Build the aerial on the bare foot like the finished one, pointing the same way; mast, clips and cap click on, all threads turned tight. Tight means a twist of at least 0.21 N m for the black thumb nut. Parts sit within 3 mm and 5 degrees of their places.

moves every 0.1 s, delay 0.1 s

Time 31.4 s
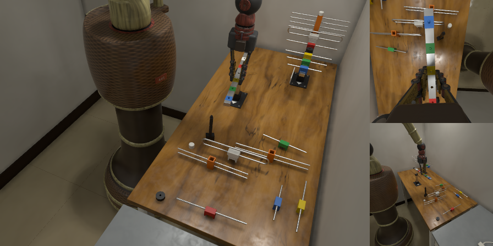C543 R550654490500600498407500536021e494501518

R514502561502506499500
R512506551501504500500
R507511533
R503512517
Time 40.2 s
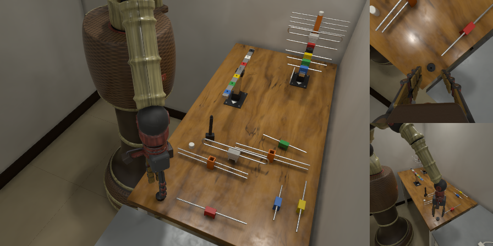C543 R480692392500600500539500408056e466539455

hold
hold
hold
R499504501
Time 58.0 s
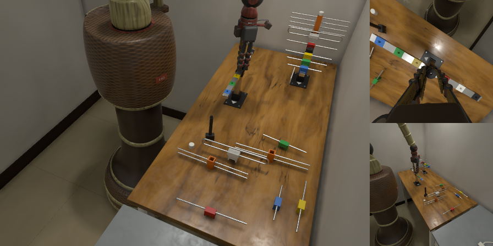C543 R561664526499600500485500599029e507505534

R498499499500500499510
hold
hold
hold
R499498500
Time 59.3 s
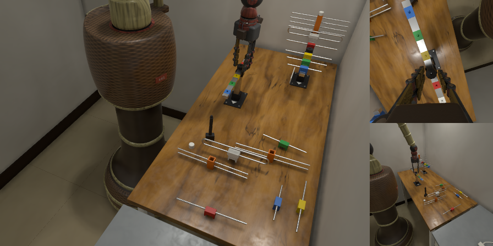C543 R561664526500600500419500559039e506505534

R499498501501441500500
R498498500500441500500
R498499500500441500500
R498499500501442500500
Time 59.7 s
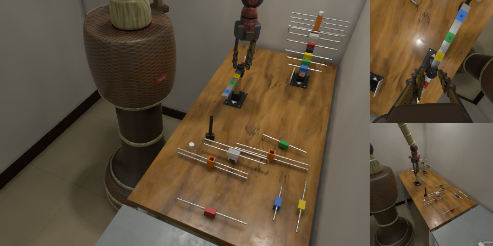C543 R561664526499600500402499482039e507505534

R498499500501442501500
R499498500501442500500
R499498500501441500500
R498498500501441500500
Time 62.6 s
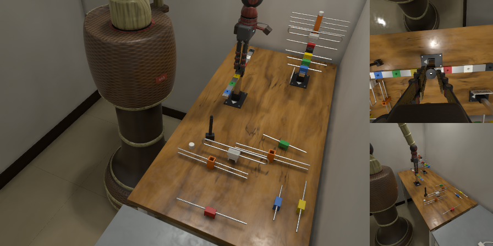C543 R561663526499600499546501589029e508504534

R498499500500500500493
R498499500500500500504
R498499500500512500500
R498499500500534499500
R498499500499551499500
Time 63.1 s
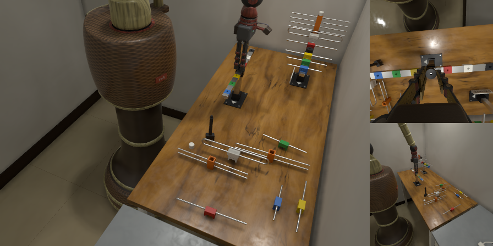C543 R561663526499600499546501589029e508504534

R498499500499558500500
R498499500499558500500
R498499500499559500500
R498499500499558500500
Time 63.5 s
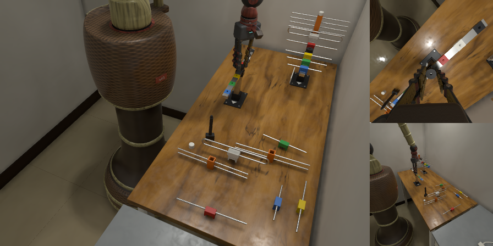C543 R561664526499600499595501530029e508504534

R498499500499558500500
R498499500499559500500
R498499500499559500500
R498499500499559500500
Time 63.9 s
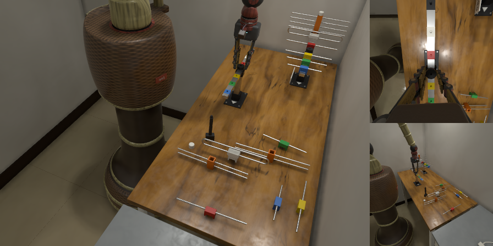C543 R561664526499600499588501452029e508504534

R498499500499558500500
R498499501499558500500
R498499501499558499500
R498499501499559499500
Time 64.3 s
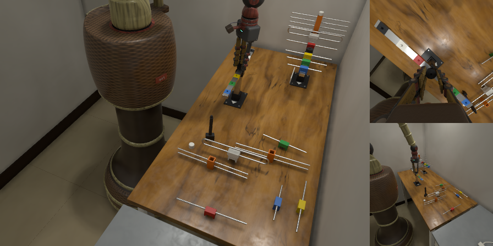C543 R561664526498600500526501404029e508505534

R498499501499559500500
R498499501499559500500
R499499501499558500500
R499499501499558500500
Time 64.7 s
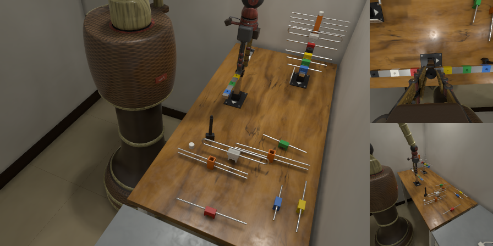C543 R560664525499600501448500414029e508505533

R499499501499558500500
R499499501499559500500
R499499501499559500500
R499499501499559500500
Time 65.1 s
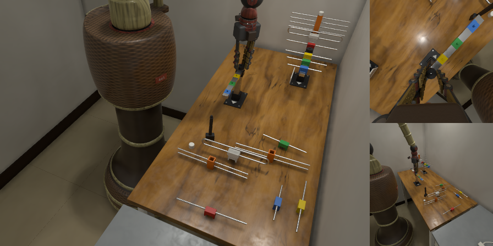C543 R560664526500600501402500478029e508504533

R499499501499558500500
R499499500499558500500
R499499500499558500500
R499499500499559500500
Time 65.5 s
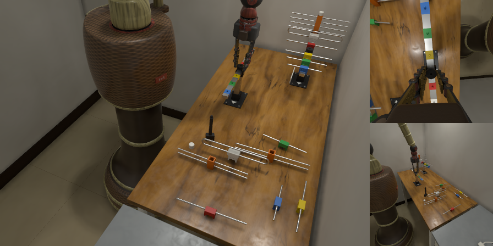C543 R560664526500600500417500555029e508504534

R499499500499559500500
R499499500499547499500
R499499500499525499500
hold
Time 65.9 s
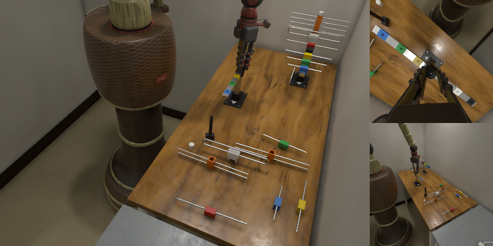C543 R560664526499600500478500598029e508504534

hold
hold
R499499500500500500510
hold
hold
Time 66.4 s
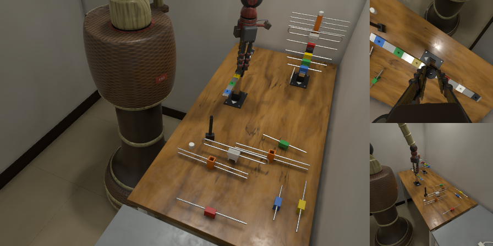C543 R560664526500600500484500599029e508504534

hold
hold
hold
R498498500500488500500
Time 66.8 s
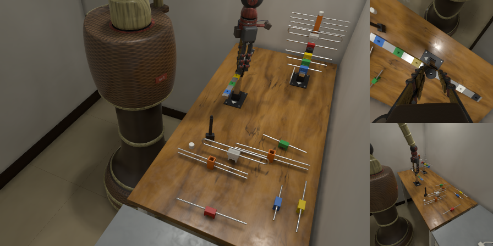C543 R561664526499600500484500599039e508505534

R498498500500466500500
R499498500500449500500
R499498500500442500500
R499498500500442500500
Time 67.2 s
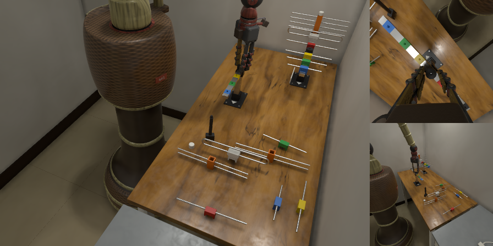C543 R561664526499600500448500586039e508504534

R498499500501442500500
R498499500501442500500
R498498499501441500500
R499498499500441500500
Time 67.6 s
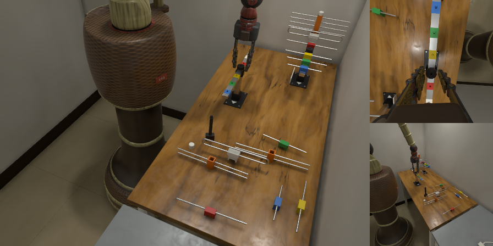C543 R560664526500600500403500522039e508504534

R499498500500441500500
R499499501501442500500
R499498500501442500500
R498498500501442500500
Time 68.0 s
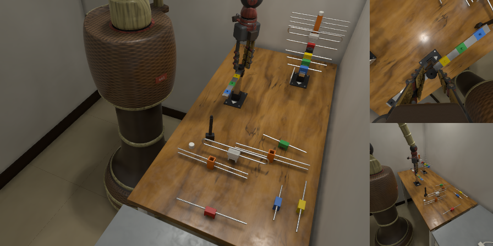C543 R561664526500600500412500453039e508504534

R498498500500441500500
R498498500500441500500
R499498500500441500500
R499498500501442500500
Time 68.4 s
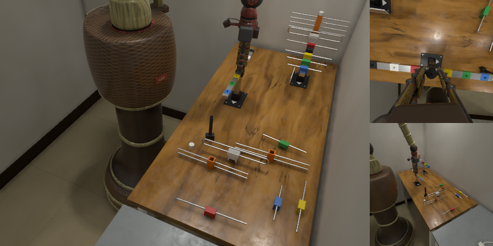C543 R560664526499600500483500402039e508504534

R499499500501442500500
R499499500501442500500
R498499500500441500500
R498498500500441500500
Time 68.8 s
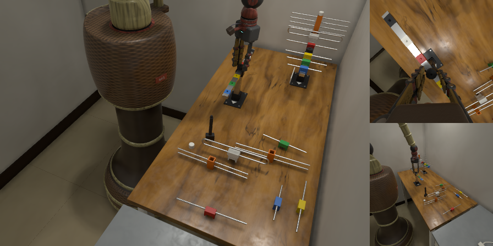C543 R561664526499600501559501419039e509504533

R498498500500441500500
R499498500501442500500
R499498500501442500500
R499498500501442500500
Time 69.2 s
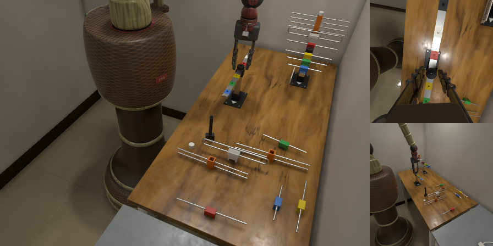C543 R561664526499600500597501477039e509504534

R498498500500441499500
R498499501500441499500
R498498500500441500500
R499498500500454500500
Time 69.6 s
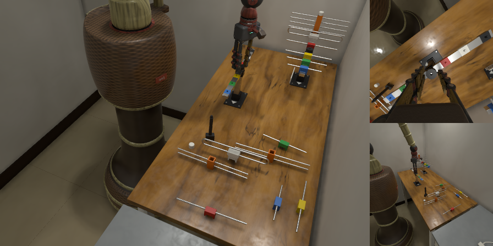C543 R560664526500600500578501563039e509504534

R499498500500475500500
hold
hold
R499498500500501500485
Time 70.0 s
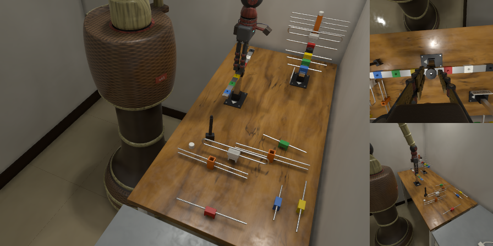C543 R560664526499600499545501589039e509504534

hold
hold
hold
hold
hold
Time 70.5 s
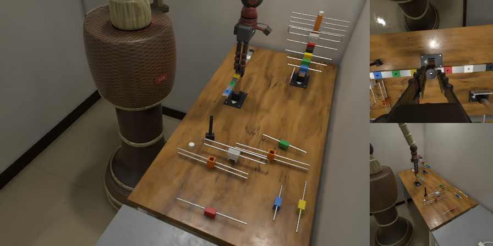C543 R561664526499600499546501589030e509504534

hold
R498499500500500500493
R498499500500512500504
R498499500500533500500
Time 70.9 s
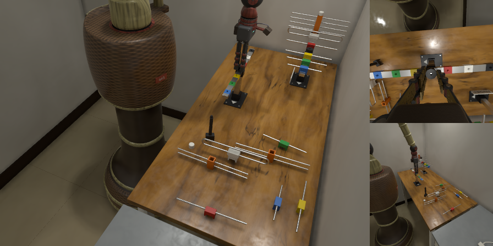C543 R561664526499600499546501589029e509504534

R498499500500551500500
R498499500500557500500
R498499500499558500500
R498499500499559500500
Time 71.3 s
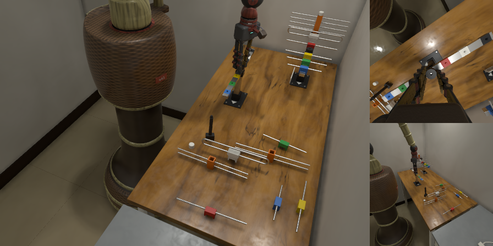C543 R561664526499600500587501549029e509504534

R498499500499559500500
R498499500500559500500
R498499500500558500500
R498499500499558500500
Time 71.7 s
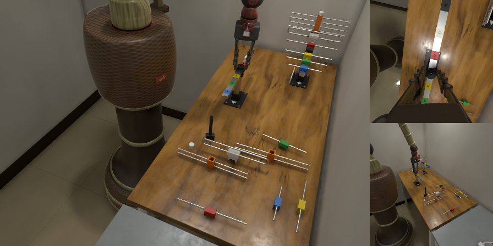C543 R561664526499600500596501471029e509504534

R498499501499559500500
R498499501499559499500
R498499501499559499500
R498499501500558500500
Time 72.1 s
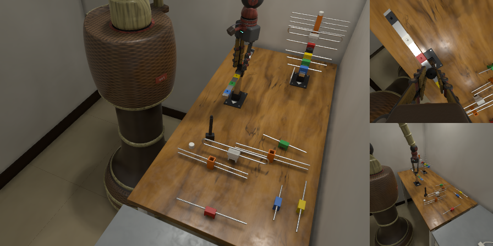C543 R561664526499600500545500411029e509504534

R498499501500558500500
R499499501500559500500
R499499501499559500500
R499499501499559500500
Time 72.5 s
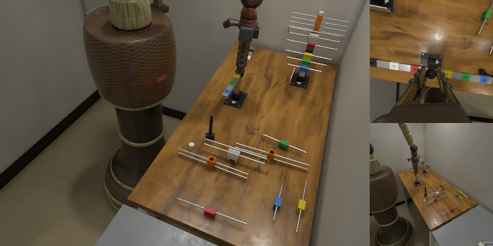C543 R561664526500600500467500406029e509504533

R499499501499558500500
R499499501500558500500
R499499501500559500500
R499499501500559500500
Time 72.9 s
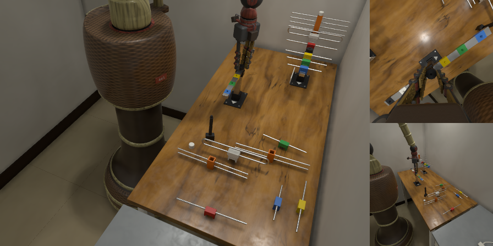C543 R560664526500600500409500458029e509504534

R499499501499559500500
R499499501499558500500
R499499500499558500500
R499499500500558499500
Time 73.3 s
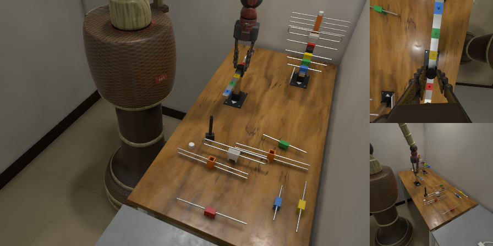C543 R560664526500600500407500537029e509504534

R499499500499559499500
R499499500499559499500
R499499500499547500500
R499499500499525500500
